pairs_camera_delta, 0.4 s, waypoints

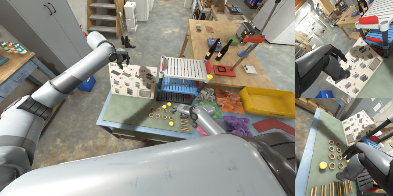R 230 123 739, 2 50 87, -75 -56 34, 57, tips 17 9 124, 27 83 125, 6 84 124, -13 40 67. L -150 -213 646, -1 50 87, -46 77 -45, 19, tips 17 -22 124, 26 -71 125, 6 -44 75, -13 -40 66. Base. Head -10 59. Camera 856, 0 -52 -86

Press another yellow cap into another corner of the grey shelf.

R: position x=-30 y=+74 z=+64 rotation rx=-1.5 ry=+0.6 rz=+2.0 grip=+1 thumb thumb_x=+0 thumb_y=+0 thumb_z=+0 index index_x=+0 index_y=+0 index_z=+0 middle middle_x=+0 middle_y=+0 middle_z=+0 ring ring_x=+0 ring_y=+0 ring_z=+0 | L: position x=+0 y=+0 z=+0 grip=+1 thumb thumb_x=+0 thumb_y=+0 thumb_z=+0 index index_x=+0 index_y=+0 index_z=+0 middle middle_x=+0 middle_y=+0 middle_z=+0 ring ring_x=+0 ring_y=+0 ring_z=+0 | base forward=+0 left=+0 turn_left=+0.0 | head pan=+0.2 tilt=-0.1
